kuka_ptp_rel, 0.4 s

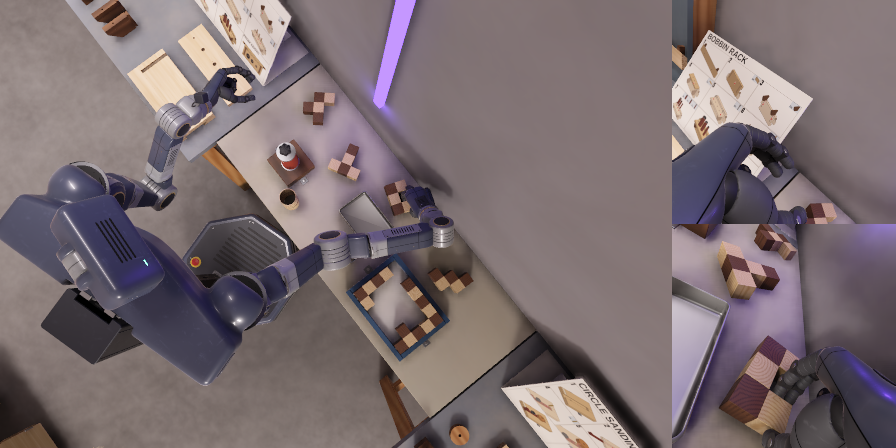R joints 27 54 29 37 14 -92 -98, 559 -423 33, 0 1 -100, 60 80 1, 32, tips 15 21 125, 24 67 126, 6 68 125, -10 40 66, -21 39 59. L joints 9 16 -14 122 5 -75 68, 531 131 262, 53 -63 -57, -77 -64 0, 39, tips 15 -20 124, 24 -74 126, 6 -73 125, -10 -40 66, -21 -39 59. Torso joints 609. Base. Camera 264 -341 1457, 8 5 -100, 57 -82 0

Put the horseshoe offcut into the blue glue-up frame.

R: PTP_REL {A1 -0.10, A2 0.14, A3 -0.03, A4 0.34, A5 -0.01, A6 -0.37, A7 0.25}
R: GRIP(13.0)
R: SET_thumb({thumb_x 2.1, thumb_y 28.0, thumb_z -7.3})
R: SET_index({index_x -1.2, index_y -8.7, index_z -3.0})
R: SET_middle({middle_x -1.5, middle_y -12.3, middle_z -4.1})
R: SET_ring({ring_x 0.1, ring_y 0.3, ring_z -4.1})
R: SET_little({little_x 0.4, little_y 1.2, little_z -3.4})
L: GRIP(39.4)
